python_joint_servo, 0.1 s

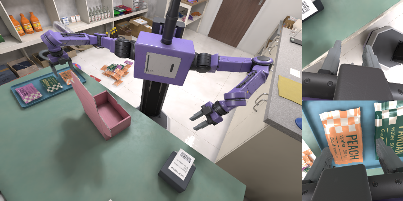R joints 112 139 89 118 -45 -140 -21, 168 -606 874, 0 0 -100, 80 -60 0, 88. L joints 151 71 34 123 -35 -67 -21, 442 202 934, 14 -52 -84, -96 -27 0, 44. Torso joints 635. Base. Camera 851 -50 1502, -67 3 -74, -11 98 14
right.servo_j([1.949, 2.428, 1.551, 2.061, -0.777, -2.447, -0.373])
right.gripper.move(0.088)
left.servo_j([2.634, 1.232, 0.597, 2.145, -0.615, -1.166, -0.365])
left.gripper.move(0.044)
torso.move(0.635)
base.move(0.000, 0.000, 0.000)

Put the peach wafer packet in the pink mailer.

right.servo_j([1.992, 2.500, 1.502, 2.093, -0.845, -2.429, -0.387])
right.gripper.move(0.094)
left.servo_j([2.635, 1.233, 0.596, 2.146, -0.615, -1.167, -0.364])
